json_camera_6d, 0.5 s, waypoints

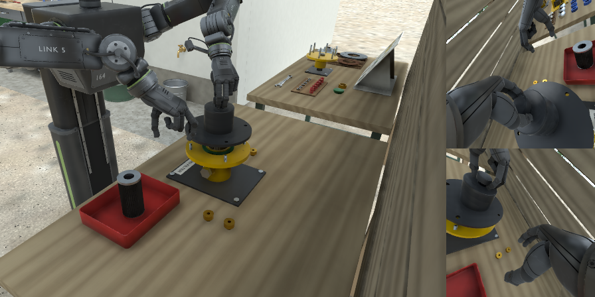R -111 -34 700, -4 86 52, 100 4 1, 60, tips 12 3 104, 20 76 105, 5 76 105, -9 34 55, -18 33 50. L -10 -126 847, -3 85 52, -26 -51 82, 27, tips 13 -19 104, 20 -58 105, 6 -58 105, -9 -36 47, -18 -35 43. Base. Camera 572, 4 -86 -51
{"right": {"position": [-0.111, -0.034, 0.700], "rotation": [0.009, -0.517, 0.856, 0.999, 0.035, 0.011], "gripper": 0.060, "thumb": [0.012, 0.003, 0.104], "index": [0.020, 0.076, 0.105], "middle": [0.005, 0.076, 0.105], "ring": [-0.009, 0.034, 0.055], "little": [-0.018, 0.033, 0.050]}, "left": {"position": [-0.010, -0.126, 0.847], "rotation": [-0.966, 0.109, -0.233, -0.256, -0.509, 0.822], "gripper": 0.027, "thumb": [0.013, -0.019, 0.104], "index": [0.020, -0.058, 0.105], "middle": [0.006, -0.058, 0.105], "ring": [-0.009, -0.036, 0.047], "little": [-0.018, -0.035, 0.043]}, "base": [0.000, 0.000, 0.000]}

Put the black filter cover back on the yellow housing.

{"right": {"position": [-0.112, -0.034, 0.700], "rotation": [0.009, -0.516, 0.856, 0.999, 0.036, 0.011], "gripper": 0.060, "thumb": [0.012, 0.003, 0.104], "index": [0.020, 0.075, 0.105], "middle": [0.005, 0.076, 0.106], "ring": [-0.009, 0.034, 0.055], "little": [-0.018, 0.033, 0.050]}, "left": {"position": [-0.012, -0.104, 0.859], "rotation": [-0.966, 0.109, -0.233, -0.255, -0.507, 0.823], "gripper": 0.012, "thumb": [0.014, -0.037, 0.099], "index": [0.019, -0.051, 0.103], "middle": [0.005, -0.050, 0.102], "ring": [-0.009, -0.036, 0.047], "little": [-0.018, -0.035, 0.043]}, "base": [0.000, 0.000, 0.000]}
